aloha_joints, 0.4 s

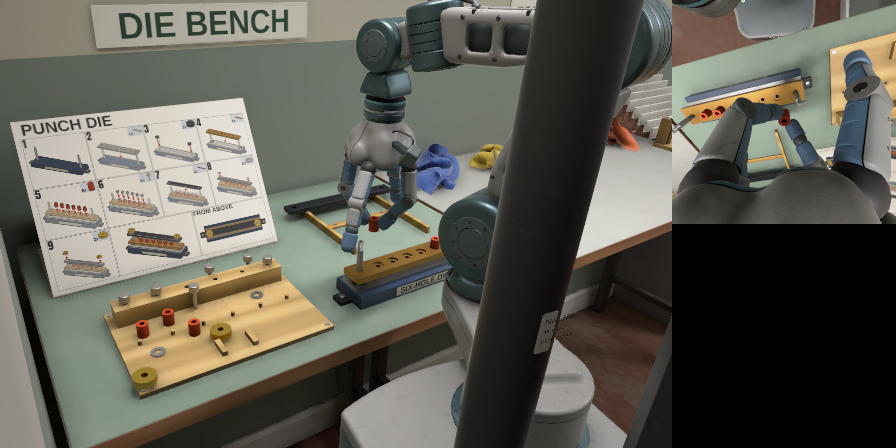R joints 19 -42 -28 133 -2 75 -16, 396 28 137, 0 1 -100, 75 66 0, 11, tips 0 -14 157, 101 0 154, 0 16 157, -99 0 155. Torso joints 497. Base. Camera -296 411 514, 81 -37 -44, -40 -92 4
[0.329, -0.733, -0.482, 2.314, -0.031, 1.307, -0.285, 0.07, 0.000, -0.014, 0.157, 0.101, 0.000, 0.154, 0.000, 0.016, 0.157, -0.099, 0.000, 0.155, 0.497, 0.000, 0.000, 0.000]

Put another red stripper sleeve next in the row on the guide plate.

[0.568, -0.667, -0.379, 2.369, 0.002, 1.155, -0.593, 0.00, 0.000, -0.008, 0.154, 0.098, 0.000, 0.156, 0.000, 0.004, 0.151, -0.098, 0.000, 0.155, 0.497, 0.000, 0.000, 0.001]
